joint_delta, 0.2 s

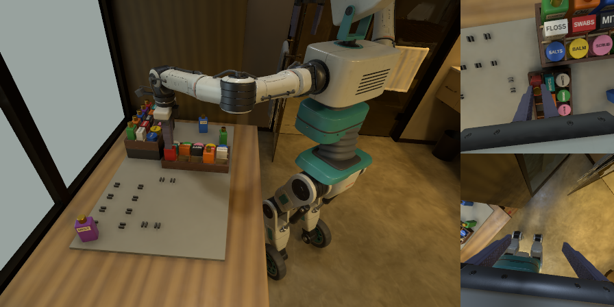R joints 152 20 -113 86 -34 99 -122, 362 -87 442, 0 0 -100, 0 -100 0, 128. L joints 65 108 -74 94 97 -82 41, 268 630 117, 0 0 -100, 81 -58 0, 19. Torso joints 354. Base. Camera -470 880 664, 64 -47 -61, -55 -83 6

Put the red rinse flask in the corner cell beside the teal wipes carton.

L498499494500500508500496 B500500500
